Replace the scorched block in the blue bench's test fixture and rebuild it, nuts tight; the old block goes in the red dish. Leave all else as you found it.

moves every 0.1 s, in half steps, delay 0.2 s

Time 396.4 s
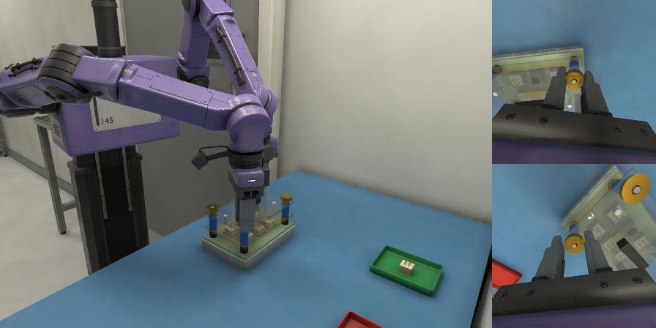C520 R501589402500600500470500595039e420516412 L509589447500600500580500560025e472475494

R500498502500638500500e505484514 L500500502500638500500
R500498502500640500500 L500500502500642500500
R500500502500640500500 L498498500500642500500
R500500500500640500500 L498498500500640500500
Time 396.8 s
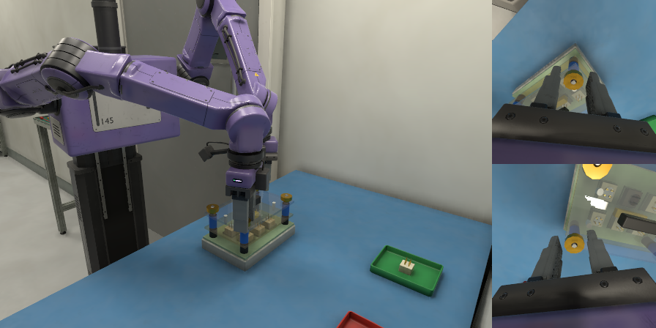C520 R501589402500600500538500592039e421514414 L509589447500600500600500494039e480474499

R500500500500640500500 L500500500500638500500
R500498500500638500500e507488518 L500500500500638500500
R500498500500638500500 L500500500500638500500
R500500498500640498500 L500500498500638500500
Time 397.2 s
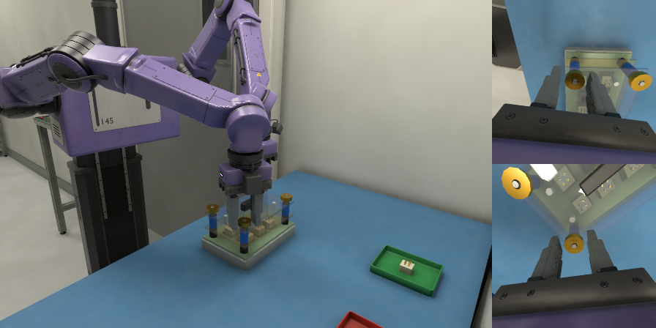C520 R501589403500600500596500527039e422511418 L508589447500600500557500418039e492477507

R500500500500624498461 L500500498500622500461
R500500500500540500500 L500500500500540500500
R500500500500444500500 L500500502500446500500
R500500500500382500500e492512475 L500500502500382500500
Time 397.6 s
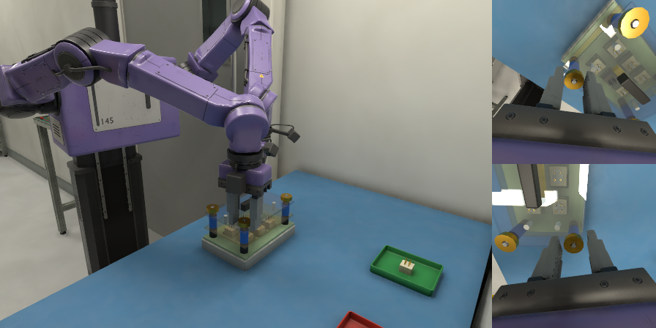C520 R501589402500600500586500448027e424508422 L509589447500600500479500402027e503483513

R500500500500362500500 L500500500500360500500
R500500500500360500500 L500500502500356500500
R500500500500360500500 L500500502500358500500
R500500500500360500500 L500500502502360498500
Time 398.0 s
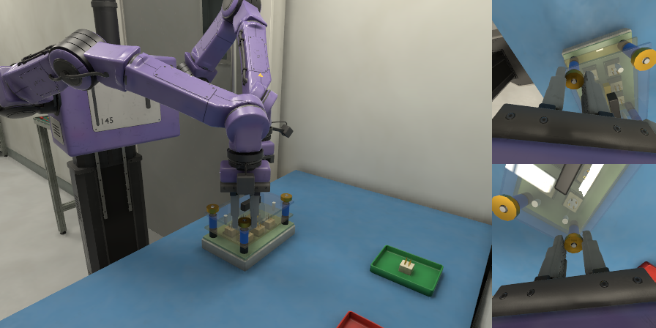C520 R501589402500600500600500504027e423510420 L509589447499600500536500407027e497479509

R500500500500360500500e492520475 L500500502502360498500
R500500500500360500500 L500500502502360500500
R500500500500360500500 L500500502502360500500
R500500500500360500500 L500500502502362500500
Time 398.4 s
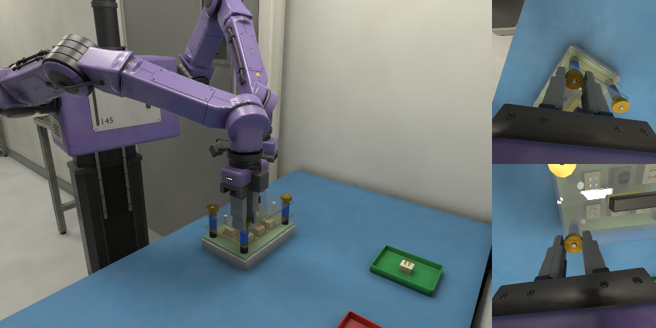C520 R501589402500600500549500587027e421512416 L509589447500600499598500482027e485475502

R500500500500378500512 L500500502502378500512
R500500500500460500500e496508494 L500500502500460500500
R500500500500554500500 L500498500500554500500
R500500502500618500500 L500498500500618500500
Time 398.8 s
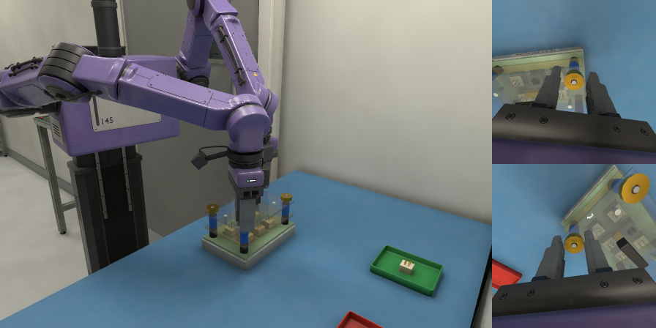C520 R501589402500600500470500595039e420516413 L509589447500600500580500559039e474475496

R500500502500636502500e507484516 L502500500500638500500
R500498502500640500500 L500500500500640500500
R500500500500640500500 L500500500500640500500
R500500500500640500500 L500500500500638500500
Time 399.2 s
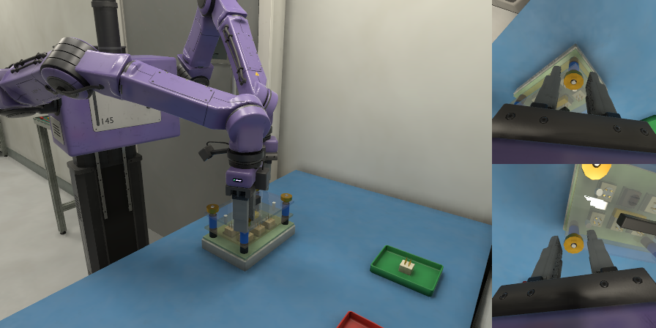C520 R501589403500600500538500593039e421514414 L509589447500600500600500494039e481474500

R500500500500640500500e507488520 L500500500500638500500
R500498500500640500500 L500500500500638500500
R500500500500638500500 L500500500498640500500
R500498498500638500500 L500500500498638500500
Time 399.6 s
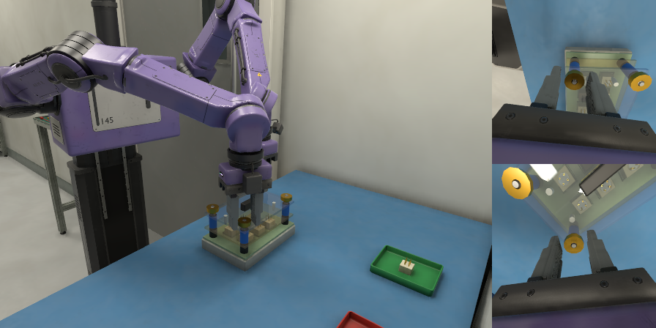C520 R501589403500600500596500527039e422511418 L509589447499600500557501418039e493477507

R500500500500622498461 L500500500500622500461
R500498500500540500500 L500500500500538500500
R498500500500446500500e493506484 L500500502500446500500
R500500500500384500500 L500500500500382500500
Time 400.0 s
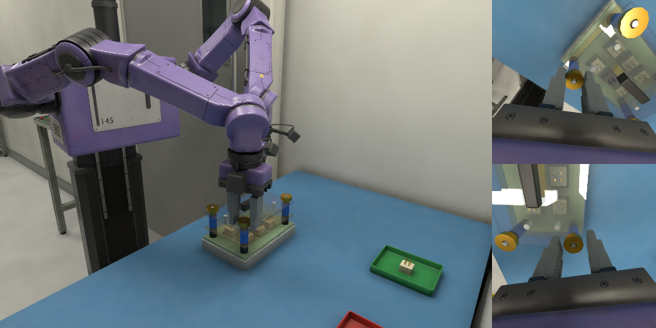C520 R501589402500600500586500449027e424509423 L509589447499600500479500402026e504483513

R500500500500362500500 L500500500500360500500
R500500500500360500500 L500500502502358500500
R500500500500360500500 L500500502502360500500
R500500500500360500500 L500498502502360500500
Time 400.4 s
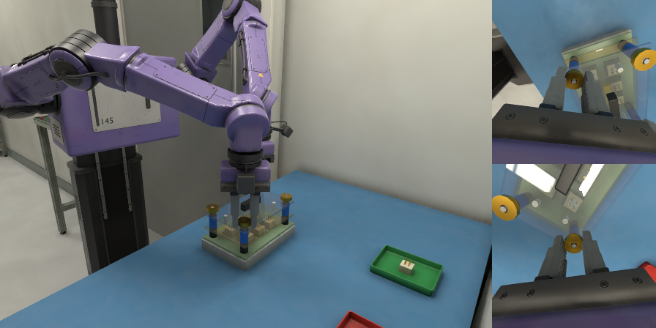C520 R501589402500600500599500516027e423510420 L509589447499600499547500412026e497479510

R500500500500360500500e490520473 L500498502502360500500
R500500500500360500500 L500498502502360500500
R500500500500360500500 L500498502502362500500
R500500500500360500500 L500500502502362500500
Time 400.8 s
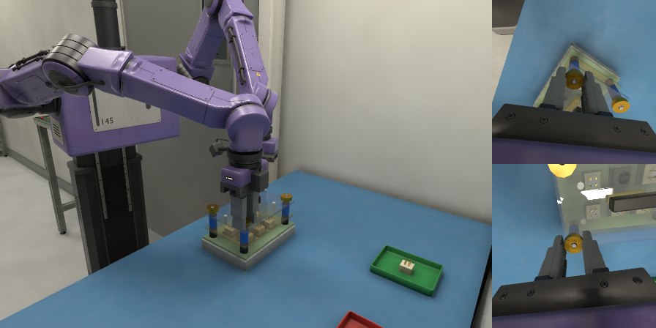C520 R501589402500600500549500587027e421512416 L509589447499600499598500482026e486475503

R500500500500378502512 L500500502502378500513
R500500500500460502500 L500500500500460498500
R500500500500554500500e502496504 L500498500500554498500
R500500502500618500500 L500500500500618500500
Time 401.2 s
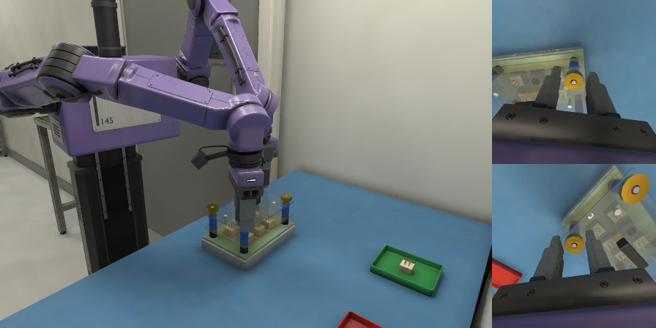C520 R501589402500600500470500595039e420516412 L508589447500600500580500559039e475474496

R500500502500638500500 L502500502500638500500
R500498502500640500500 L500500500500640500500
R500500500500640500500e505484516 L500500500500640500500
R500500500500640500500 L498500498500638500500
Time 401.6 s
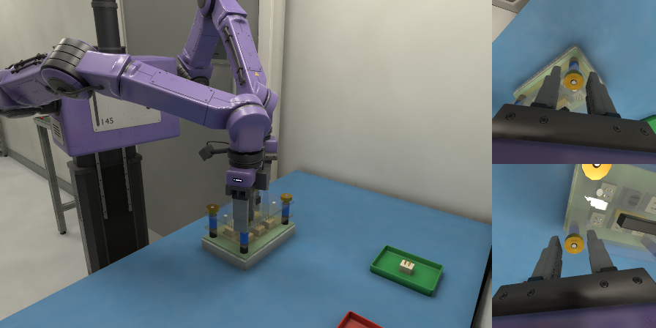C520 R501589402500600500538500592039e421514414 L509589447500600499600500494039e481475500

R500500500500640498500 L500500498500638500500
R500498500500638500500 L500500500500638500500
R500498500500638500500 L500498502500640500500
R500498500500638500500e507492518 L500500502500638500500
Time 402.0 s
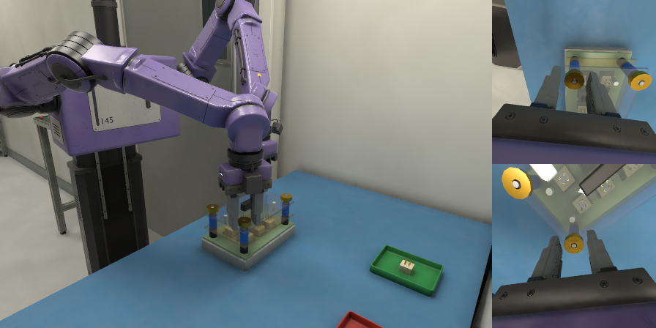C520 R501589402500600500596500527039e422511418 L508589447499600500557500418039e493477507

R500500500500632500500 L500500500500630500500
R500500498500590500500 L500500498500588500500
R500500500500542500500 L500500498500542500500
hold
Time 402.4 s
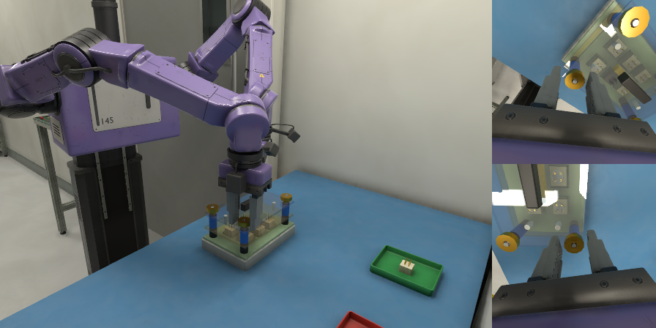C520 R501589402500600500584500445039e424509422 L509589447500600501475500403039e504483514

hold
hold
R500500500500450500461 L500500502500450500461
R500500500500400500500 L500500502500400500500
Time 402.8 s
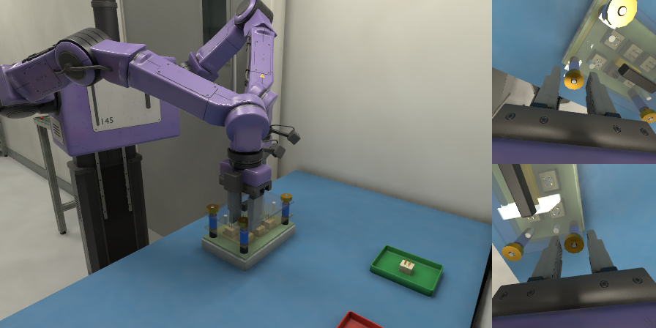C520 R501589402500600500578500437039e424509423 L509589447500600501466500406039e506485515

R498500500500368500500 L500498502500368498500
R498500498500362500500 L500498502500360498500
R500500498500360500500e488514475 L500498502500360498500
R500500498500360500500 L500498502500360500500
